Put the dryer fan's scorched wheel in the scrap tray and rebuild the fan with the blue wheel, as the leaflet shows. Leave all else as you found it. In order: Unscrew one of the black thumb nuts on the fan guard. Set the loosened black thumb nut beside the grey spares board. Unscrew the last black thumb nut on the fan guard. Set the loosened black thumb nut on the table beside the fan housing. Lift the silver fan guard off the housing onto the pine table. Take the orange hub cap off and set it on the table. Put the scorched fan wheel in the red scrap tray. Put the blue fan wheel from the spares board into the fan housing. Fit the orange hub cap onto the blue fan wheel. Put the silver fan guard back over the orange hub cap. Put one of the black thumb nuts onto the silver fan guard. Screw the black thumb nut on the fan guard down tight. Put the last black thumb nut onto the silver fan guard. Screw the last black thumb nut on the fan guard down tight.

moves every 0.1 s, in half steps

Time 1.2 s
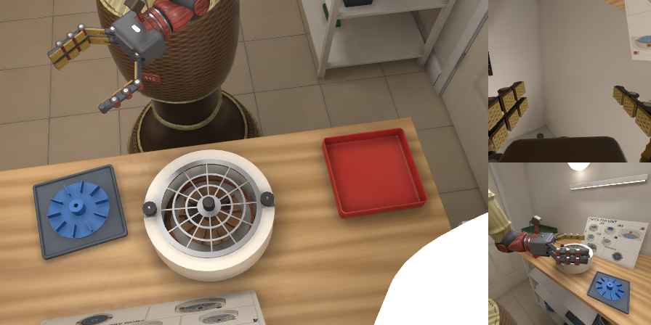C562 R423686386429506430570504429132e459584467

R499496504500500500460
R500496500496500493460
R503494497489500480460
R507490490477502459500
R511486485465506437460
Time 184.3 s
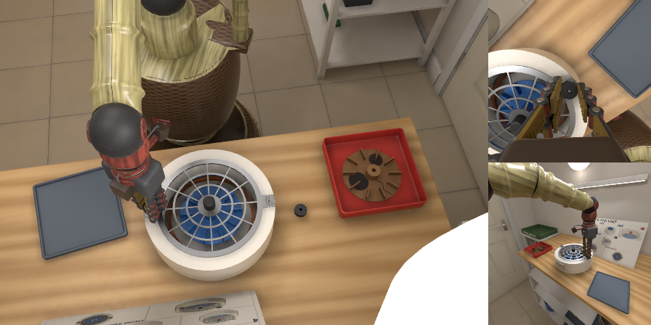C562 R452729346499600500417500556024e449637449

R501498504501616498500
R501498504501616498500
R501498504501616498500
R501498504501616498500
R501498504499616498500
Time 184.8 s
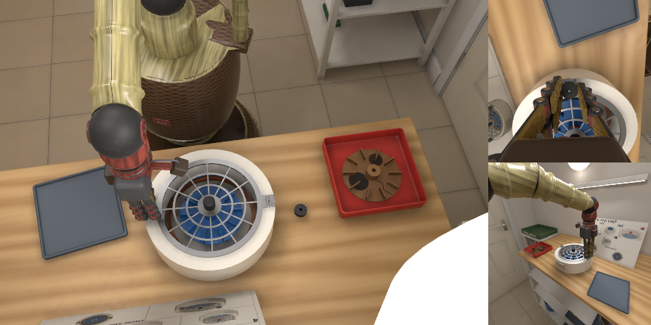C562 R452729346500600500507500600024e449637448

R501498504499610498511
R499498504500570500500
R499498504500528500500
hold
hold
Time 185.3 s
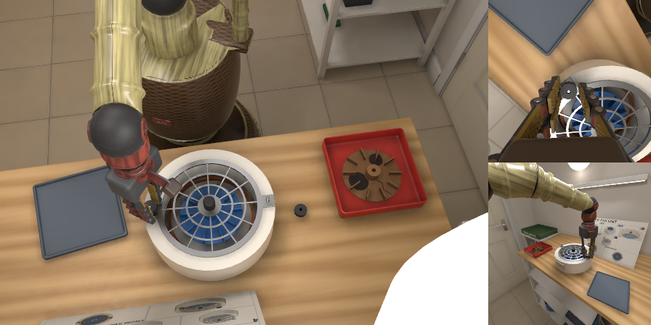C562 R453729346500600500547500588033e449637449

hold
R500496500500492500500
R499496502500454500500
R499496502500410500500
R499496504500388500500
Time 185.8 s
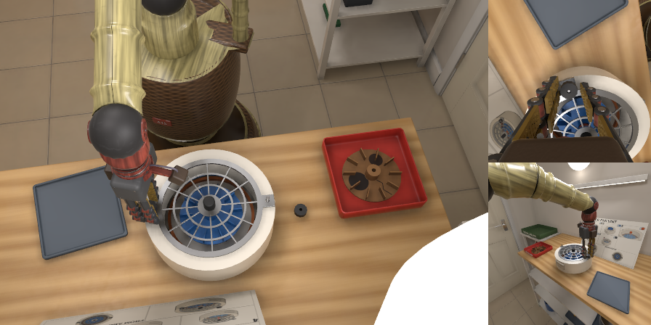C562 R453729346500600500507500600035e449637448

R499496502500384500500
R498496501500384500500
R498496501500384500500
R497496503500384500500
R499496504500384500500
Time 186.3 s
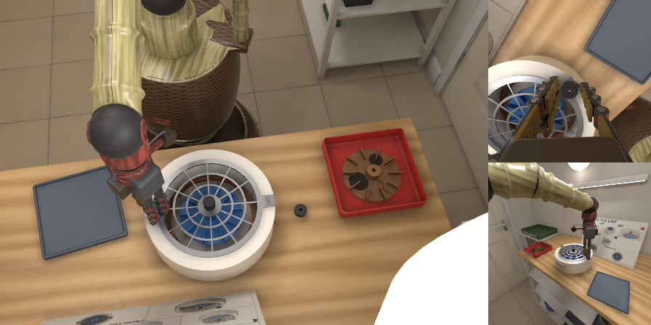C562 R453729346500600500417500556035e449637448

R499496504500384500500
R499498502500384500500
R499498502500384500500
R499496502500384500500
R499496504500384500500
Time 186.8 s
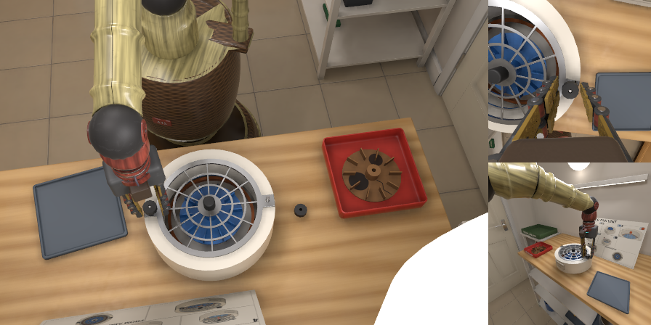C562 R453729346500600501410500456035e449637448

R497496503500384500500
R497498503500384500500
R498496501498384499500
R499496502498384499500
R499496502500384500500
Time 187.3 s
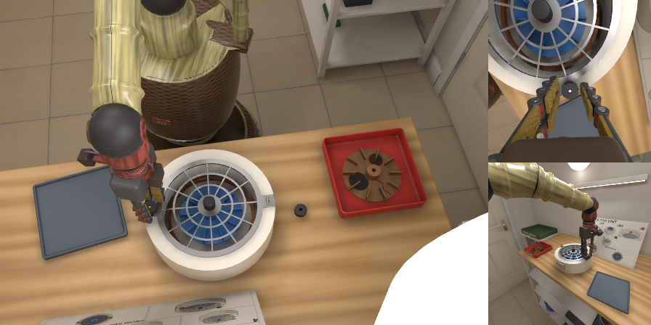C562 R453729346500600500493500400035e449637448

R499496504500384500500
R499498502500384500500
R499496504498384499500
R499496504498384499500
R497496503500386500500
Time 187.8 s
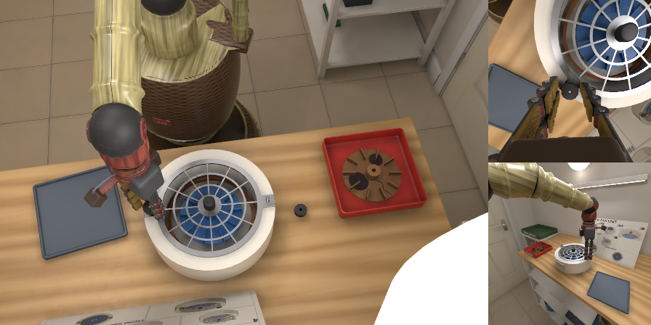C562 R453729346500600500582500443035e449637449

R498496501499394502483
R499498502500430500500
R499496504498470499500
hold
R499496502500500500500
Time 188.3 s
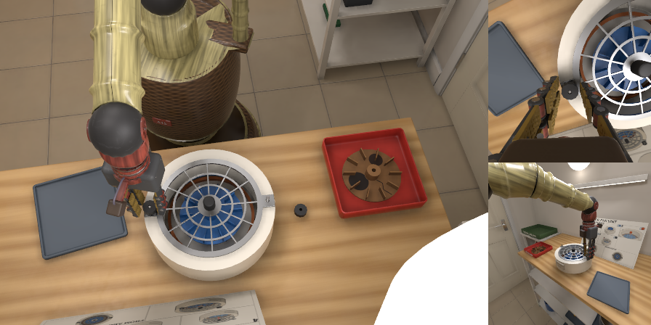C562 R452729346500600500598500482032e449637449

hold
hold
hold
hold
R498498501500546500492
